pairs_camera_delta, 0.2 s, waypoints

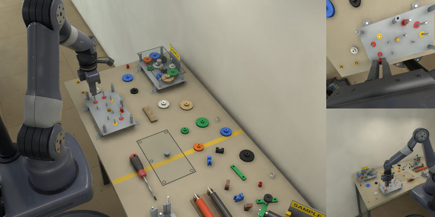R -285 -71 1493, 0 72 69, 45 62 -65, 11. Base. Camera 1907, -1 -72 -70

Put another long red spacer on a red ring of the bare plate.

position x=+0 y=+1 z=+2 rotation rx=+0.4 ry=-0.8 rz=-0.3 grip=-11 | base forward=+0 left=+0 turn_left=+0.0
